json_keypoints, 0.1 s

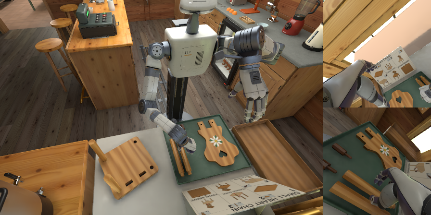R 550 -161 65, 5 -21 -98, 1 98 -21, 36, tips 15 21 124, 23 72 126, 6 72 125, -10 40 66, -21 39 59. L 625 -29 501, 0 0 -100, -100 0 0, 96, tips 15 12 123, 21 -106 124, 4 -106 125, -13 -107 122, -28 -104 102. Base. Camera 913 -380 916, -64 14 -76, 22 97 -1
{"right": {"points": [544.6, -136.1, 182.3, 549.8, -188.8, 71.1, 550.2, -134.1, 59.3], "thumb": [15.4, 21.4, 124.1], "index": [23.2, 72.4, 125.5], "middle": [6.0, 72.2, 125.3], "ring": [-10.1, 40.4, 66.2], "little": [-21.5, 38.7, 59.5]}, "left": {"points": [624.8, -28.6, 620.8, 566.7, -28.7, 500.9, 682.7, -28.6, 500.8], "thumb": [15.1, 12.0, 123.1], "index": [21.1, -105.7, 124.2], "middle": [4.0, -106.2, 125.3], "ring": [-12.5, -106.9, 121.5], "little": [-28.1, -104.4, 102.2]}, "base": [0.0, 0.0, 0.000]}

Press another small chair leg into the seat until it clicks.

{"right": {"points": [543.6, -135.6, 175.7, 549.5, -187.9, 64.3, 549.9, -133.2, 52.7], "thumb": [15.6, 21.4, 124.1], "middle": [6.5, 72.4, 125.4], "ring": [-10.1, 40.3, 66.3], "little": [-21.2, 38.8, 59.5]}, "left": {"points": [624.2, -29.8, 621.0, 566.1, -29.9, 501.1, 682.1, -29.8, 501.0]}, "base": [0.1, 0.1, 0.000]}
